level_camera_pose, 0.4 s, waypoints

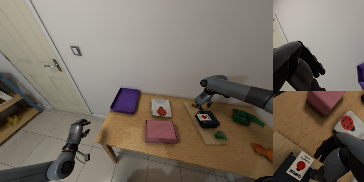R 499 524 424, 58 82 1, -82 58 -1, 26, tips 17 25 123, 25 68 124, 6 68 124, -13 40 66. L -304 526 296, 3 57 82, 10 81 -57, 34, tips 11 1 123, 24 -48 124, 6 -51 124, -13 -49 121. Base. Camera 1484, 0 66 76, 100 0 0
R625631356558582501418558499026t500500500i500500500m500500500r500500500 L424632324503557582510581443034t500500500i500500500m500500500r500500500 B500500500

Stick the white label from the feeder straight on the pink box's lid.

R625630355557582501418557499028i500499500 L424631323503557582510582443033r500501500 B498500497
